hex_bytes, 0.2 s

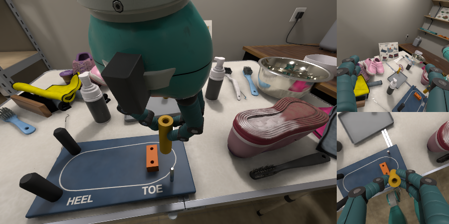R -7 141 132, 6 96 26, 97 1 -23, 11, tips 0 -14 145, 12 14 146, -12 15 147. L -390 -113 215, 65 19 74, 76 -24 -60, 126, tips 0 75 145, 12 -74 147, -12 -74 147. Base. Head -6 41. Camera 294, 0 66 75, 100 0 0

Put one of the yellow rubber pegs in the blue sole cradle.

73A87A8028107FA816FFF800800800800800800800800800800800800800800800000800800800800800800800800800800800800800800
